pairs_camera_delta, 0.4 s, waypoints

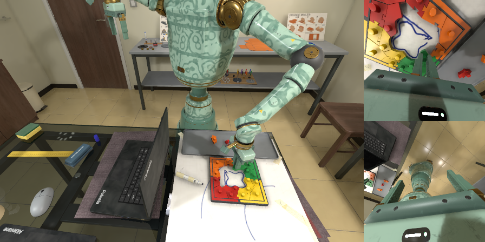R -285 -399 800, 2 78 63, -65 -46 60, 110. L 229 181 726, 2 78 63, -23 -61 76, 11. Base. Camera 1390, -3 -78 -63

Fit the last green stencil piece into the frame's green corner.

R: position x=+0 y=+0 z=+0 | L: position x=+0 y=+2 z=+2 grip=-4 | base forward=+0 left=+0 turn_left=+0.0
